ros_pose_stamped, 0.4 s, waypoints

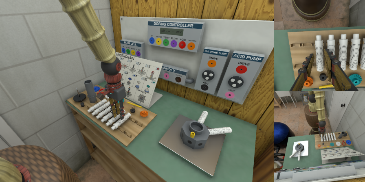R 507 -23 89, 1 0 -100, 21 98 0, 31. Base. Camera 112 -348 571, 73 39 -56, 45 -89 -3
pose: {position: {x: 0.5074, y: -0.0229, z: 0.0892}, orientation: {x: 0.108, y: 0.994, z: 0.000, w: 0.004}}
gripper: {position: 0.0312}
base: {forward: 0.0000, left: 0.0000, turn_left: 0.000}

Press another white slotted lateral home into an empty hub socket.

pose: {position: {x: 0.5094, y: -0.0231, z: 0.0406}, orientation: {x: 0.108, y: 0.994, z: 0.000, w: 0.004}}
